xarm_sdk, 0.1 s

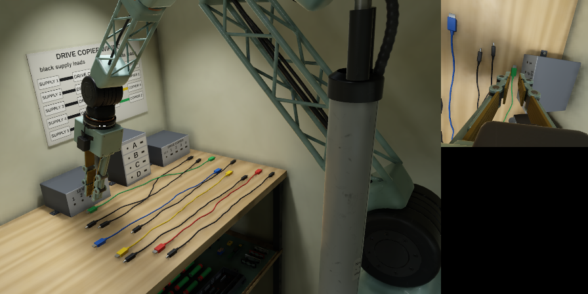R 813 377 76, 22 18 -96, 87 41 28, 22. Base. Camera -292 537 613, 81 -46 -37, -51 -86 -5
arm.set_servo_cartesian([812.9, 377.5, 75.8, 163.6, -4.0, 116.3])
arm.set_gripper_position(107)
base.move(0.0, 0.0, 0.0)

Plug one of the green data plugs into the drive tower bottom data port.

arm.set_servo_cartesian([812.0, 376.9, 62.8, 162.6, -4.1, 116.4])
base.move(-0.1, 0.1, 0.0)
